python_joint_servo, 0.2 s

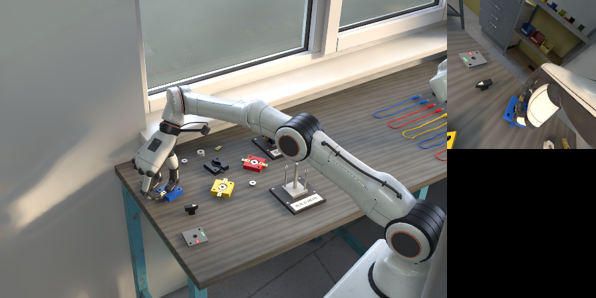R joints -3 64 38 8 99 -121, 759 178 13, -10 1 -99, 1 100 1, 10, tips 24 44 155, 25 86 157, 9 64 89, -15 61 79, -31 60 72. Torso joints 348. Base. Camera -245 1021 1128, 54 -60 -59, -74 -67 0
arm.servo_j([-0.054, 1.113, 0.672, 0.137, 1.733, -2.119])
arm.gripper.move(0.010)
arm.move_thumb(0.024, 0.044, 0.155)
arm.move_index(0.025, 0.086, 0.157)
arm.move_middle(0.009, 0.064, 0.089)
arm.move_ring(-0.015, 0.061, 0.079)
arm.move_little(-0.031, 0.060, 0.072)
torso.move(0.348)
base.move(0.000, 0.000, 0.000)

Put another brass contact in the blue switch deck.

arm.gripper.move(0.013)
arm.move_thumb(0.024, 0.042, 0.155)
arm.move_index(0.025, 0.088, 0.157)
arm.move_ring(-0.015, 0.062, 0.079)
arm.move_little(-0.030, 0.060, 0.072)
